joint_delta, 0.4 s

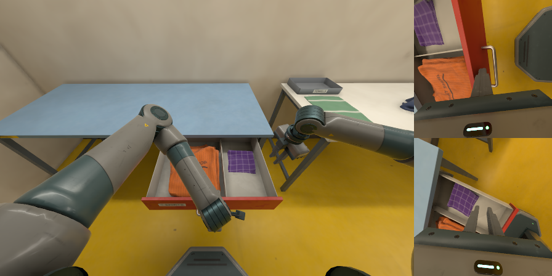R joints 75 62 -79 127 -106 88 139, 516 -313 911, 17 0 -98, -95 -27 -17, 24. L joints 83 -5 -128 130 45 -87 57, 362 -28 759, 39 0 -92, -92 0 -39, 0. Torso joints 698. Base. Head 0 45. Camera 136 -3 1425, 71 0 -71, 0 -100 0

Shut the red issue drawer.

R500500500499500500500500 L539536492435493568432501 B500500500
